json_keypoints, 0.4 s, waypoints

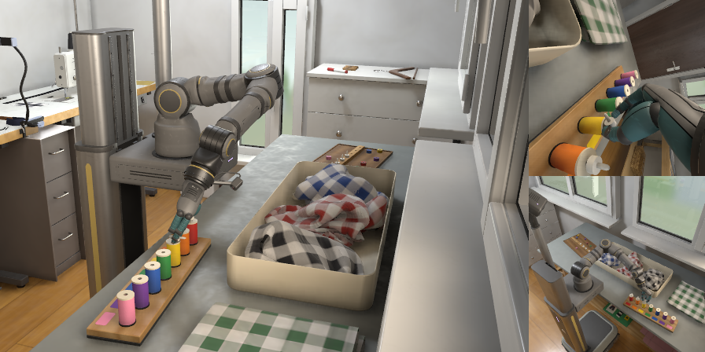R 260 -422 91, -37 -5 -93, 13 -99 0, 10, tips 13 24 104, 12 55 105, 6 37 62. Base. Camera 733 -1362 580, -28 91 -32, 95 30 2
{"arm": {"points": [305.0, -416.0, 201.9, 258.2, -407.1, 90.7, 262.0, -436.6, 90.7], "thumb": [12.7, 23.7, 104.5], "index": [12.5, 55.3, 105.1], "middle": [5.6, 37.0, 62.3]}, "base": [0.0, 0.0, 0.000]}

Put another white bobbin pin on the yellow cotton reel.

{"arm": {"points": [305.0, -416.0, 201.8, 258.7, -410.9, 90.7, 261.6, -432.8, 90.7], "thumb": [12.7, 28.9, 104.5], "index": [13.1, 50.2, 105.1], "middle": [5.5, 36.7, 61.6]}, "base": [0.0, -0.1, 0.000]}
